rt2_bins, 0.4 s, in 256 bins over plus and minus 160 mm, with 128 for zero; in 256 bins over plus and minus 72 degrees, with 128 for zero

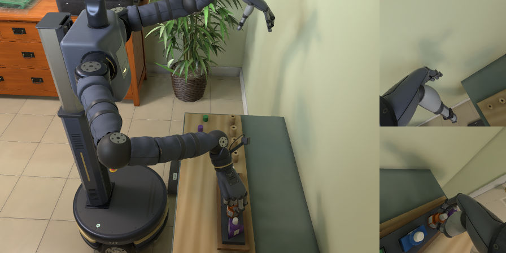R 541 -481 105, 1 0 -100, 51 -86 0, 20, tips 15 30 124, 24 64 125, 6 65 125, -10 43 56, -22 42 51. L 625 76 450, 0 0 -100, -100 0 0, 96, tips 15 12 123, 21 -106 124, 4 -106 125, -13 -107 122, -28 -104 102. Base. Camera 399 -1105 985, -1 75 -66, 100 3 2

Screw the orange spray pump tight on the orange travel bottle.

0 128 128 128 128 128 58 243 128 129 128 127 128 128 128 128 128 128 128 128 128 128 128 128 128 128 128 128 128 0 128 128 128 128 128 128 128 128 128 128 128 128 128 128 128 128 128 128
